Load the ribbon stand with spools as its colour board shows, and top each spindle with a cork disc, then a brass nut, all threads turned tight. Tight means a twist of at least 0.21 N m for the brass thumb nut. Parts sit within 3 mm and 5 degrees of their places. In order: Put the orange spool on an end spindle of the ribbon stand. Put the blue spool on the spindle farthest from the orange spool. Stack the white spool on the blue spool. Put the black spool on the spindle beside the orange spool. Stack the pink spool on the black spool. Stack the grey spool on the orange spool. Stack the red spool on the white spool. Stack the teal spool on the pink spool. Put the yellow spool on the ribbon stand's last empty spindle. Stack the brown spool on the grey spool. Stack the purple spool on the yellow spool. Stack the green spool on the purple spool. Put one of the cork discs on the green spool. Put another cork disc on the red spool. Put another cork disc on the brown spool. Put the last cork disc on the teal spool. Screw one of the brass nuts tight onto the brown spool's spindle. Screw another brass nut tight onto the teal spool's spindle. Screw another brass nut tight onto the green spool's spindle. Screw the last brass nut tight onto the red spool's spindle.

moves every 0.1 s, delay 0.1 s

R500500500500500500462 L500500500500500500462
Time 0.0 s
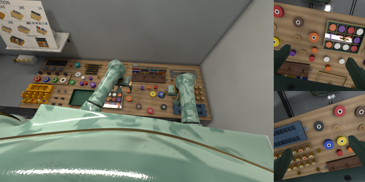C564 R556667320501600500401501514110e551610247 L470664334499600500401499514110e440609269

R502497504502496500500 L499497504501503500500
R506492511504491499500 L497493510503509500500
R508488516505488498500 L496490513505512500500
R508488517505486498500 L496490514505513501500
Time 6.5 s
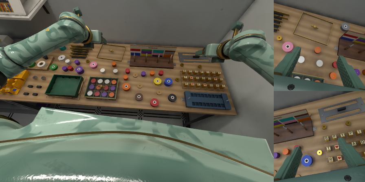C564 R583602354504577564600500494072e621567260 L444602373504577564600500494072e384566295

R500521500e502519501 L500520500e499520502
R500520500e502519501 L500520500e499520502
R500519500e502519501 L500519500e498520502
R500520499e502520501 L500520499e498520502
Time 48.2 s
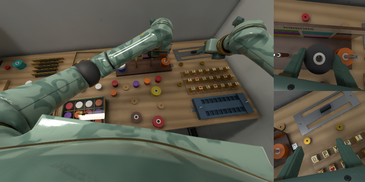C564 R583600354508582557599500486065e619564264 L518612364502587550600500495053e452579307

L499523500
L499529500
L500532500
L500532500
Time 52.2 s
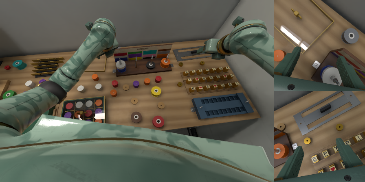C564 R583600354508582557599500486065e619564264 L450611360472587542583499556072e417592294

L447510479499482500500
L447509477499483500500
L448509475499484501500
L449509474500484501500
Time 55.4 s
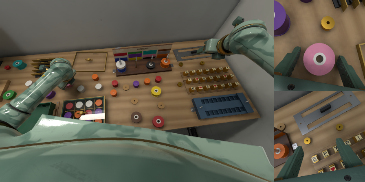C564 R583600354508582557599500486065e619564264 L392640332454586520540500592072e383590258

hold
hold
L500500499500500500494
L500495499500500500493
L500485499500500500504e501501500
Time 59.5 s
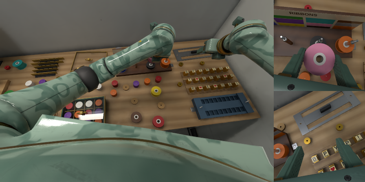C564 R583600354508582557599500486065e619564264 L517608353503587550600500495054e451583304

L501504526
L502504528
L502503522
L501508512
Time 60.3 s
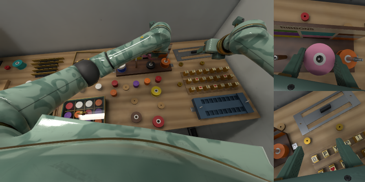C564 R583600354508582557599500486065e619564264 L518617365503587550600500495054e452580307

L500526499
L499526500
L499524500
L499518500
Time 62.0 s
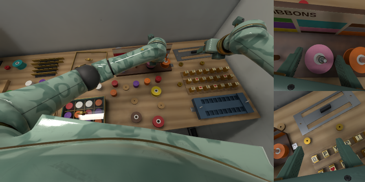C564 R583600354508582557599500486065e619564264 L518627364503587550600500494065e451582305

L500455499
L500460499
L500471499
L500483500
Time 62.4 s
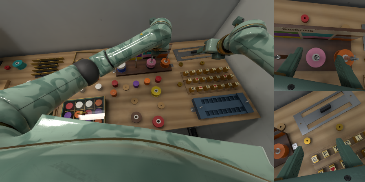C564 R583600354508582557599500486065e619564264 L518608364503587550600500494065e452577309

L500494500
hold
hold
B500500497
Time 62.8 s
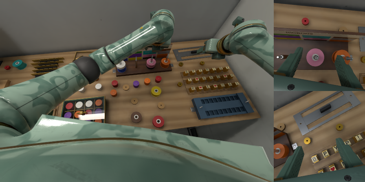C564 R583600354508582557599500486065e619564264 L518605365503587550600500494065e453576309

B500500487
B500500472
B501500458
L501499499 B501499447
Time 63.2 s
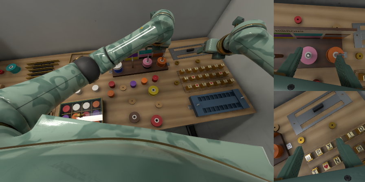C564 R583600354508582557599500486065e619564266 L518605365503587550600500494065e451576308

B501499438
B501500431
B501500427
B500499428
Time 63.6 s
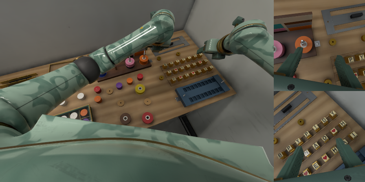C564 R583600354508582557599500486065e619564264 L518605365503587550600500494065e453576309

B500499431
B501500437
B501500446
B500500457
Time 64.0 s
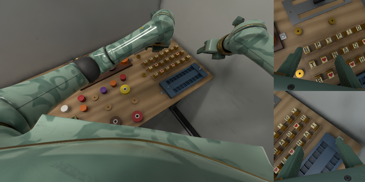C564 R583600354508582557599500486065e618564267 L518605365503587550600500495065e451576308

B500500470
B500500485
hold
hold
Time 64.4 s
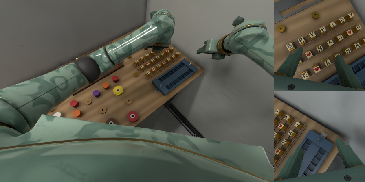C564 R583600354508582557599500486065e619564264 L518605365503587550600500495065e453576309

hold
hold
hold
hold
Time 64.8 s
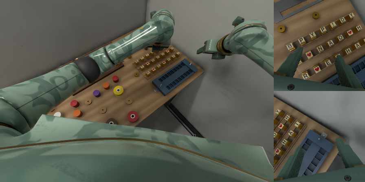C564 R583600354508582557599500486065e619564264 L518605365503587550600500494065e453576309

L500490500500500500507
L500479499
L499465499
L496457501500499500500
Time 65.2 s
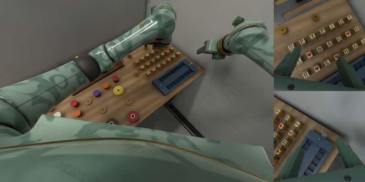C564 R583600354508582557599500486065e619564264 L517596365503587550600500495072e454574310

L484461507499493500500
L469472514498486500500
L458489519497479500500
L453505521496473500500
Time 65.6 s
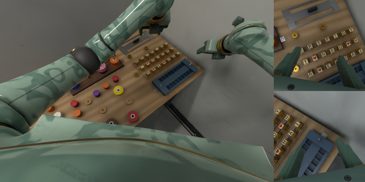C564 R583600354508582557599500486065e619564264 L508584369496588548600499509072e454570312

L452513520496469499500
L452514520496467499500
L451514519496465498500
L452514518496462497500
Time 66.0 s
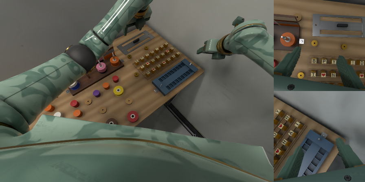C564 R583600354508582557599500486065e619564264 L487590378478591535585500553072e451569314

L451514515497459496500
L452514512497457496500
L453513508498456495500
L454513504499455494500
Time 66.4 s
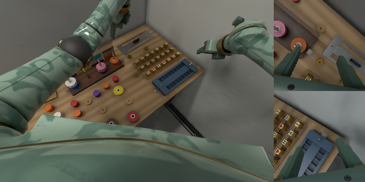C564 R583600354508582557599500486065e619564264 L466597384468594512537500593072e449564316

L455513501500455494500
L457513499501455494500
L457513496502455494500
L457513492502455494500
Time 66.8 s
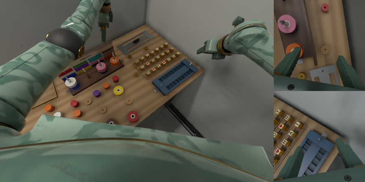C564 R583600354508582557599500486065e619564264 L444603384477597491461500592072e440559319

L457513489503455495500
L457512487504455496500
L457513483505456496500
L456513480505457497500
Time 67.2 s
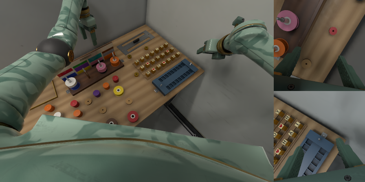C564 R583600354508582557599500486065e619564264 L428608379491599486416500554072e432565317

L456512479505459498500
L456512478505461499500
L456512478504463500500
L456512478504466501500
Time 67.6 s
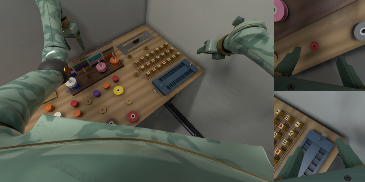C564 R583600354508582557599500486065e619564264 L406615369502600493401501489072e423581306

L456513478503469502500
L456514478503472502500e476514479
L459518480503476501500e472512477
L463522482502480501500
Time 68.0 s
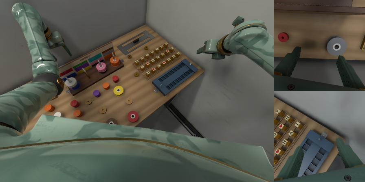C564 R583600354508582557599500486065e619564264 L387621359501600499415500448072e413588296

L476522488501488501500
L490519494
L498511498
hold
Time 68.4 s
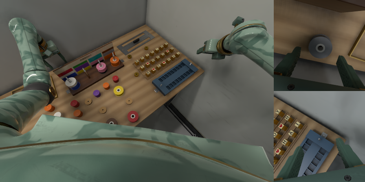C564 R583600354508582557599500486065e619564264 L380629356500600500421500439072e407590291

L500500500
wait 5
L501499500
hold
hold
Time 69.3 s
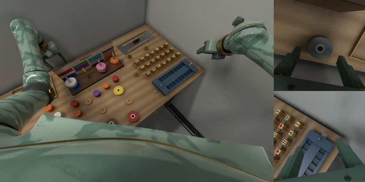C564 R583600354508582557599500486065e619564264 L380629356500600500421500439072e407590291

hold
Le492499497
Le480496492
Le472492489
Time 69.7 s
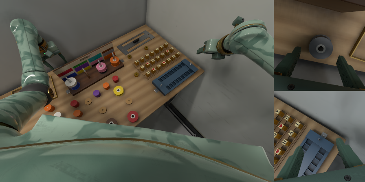C564 R583600354508582557599500486065e619564264 L380629356500600500420500439072e406590291

Le469488489
Le469485490
L500500499e471482491
Le472479493
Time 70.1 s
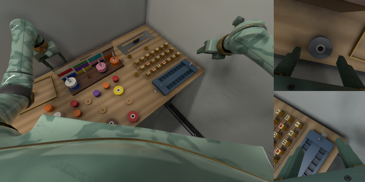C564 R583600354508582557599500486065e619564264 L380629356499600500420499440072e391583285

Le474477495
L500499499e477476497
Le480475498
Le483476500
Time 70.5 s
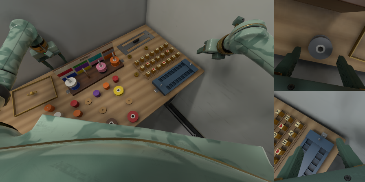C564 R583600354508582557599500486065e619564264 L381629356499600500420500440072e383576284

L499500499500499499500e487480501
Le494489501
hold
hold
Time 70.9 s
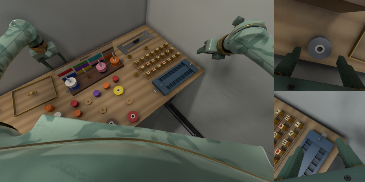C564 R583600354508582557599500486065e619564264 L380630356500600500421500439072e378568284

hold
L500500500
L500507499
L500514499
L499519499
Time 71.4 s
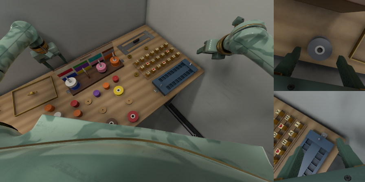C564 R583600354508582557599500486065e619564264 L380633356500600500421500439072e378569284

L499519500
L500515500
L500510500
L501505499
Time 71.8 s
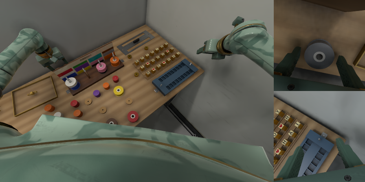C564 R583600354508582557599500486065e619564264 L380639356500600500421500439072e380572285

hold
L500500500
hold
hold
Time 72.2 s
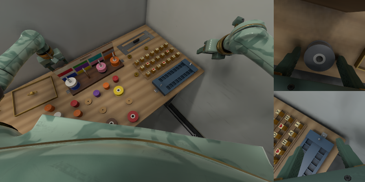C564 R583600354508582557599500486065e619564264 L380640356500600500421500439072e381572285

L500499500500500500478
hold
hold
hold
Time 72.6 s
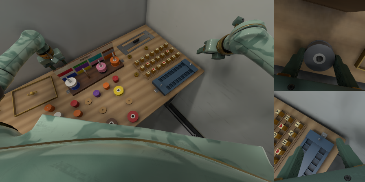C564 R583600354508582557599500486065e619564264 L380640356500600500421500439055e381572285

L500498499
L499489499
L499478499500500500490
L500464499
L500453500
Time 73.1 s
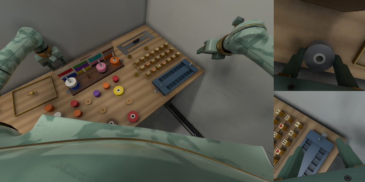C564 R583600354508582557599500486065e619564264 L380634356500600500421500439055e378568284

L501447500
L503446499499502500500
L515452500499509500500
L529462501500519500500
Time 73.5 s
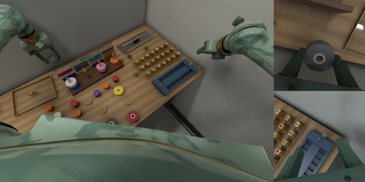C564 R583600354508582557599500486065e619564264 L382611356500600500419500441055e374560285

L540478502500532500500
L546492503500543500500
L546500503500547500500
L543502503500548500500e519516515
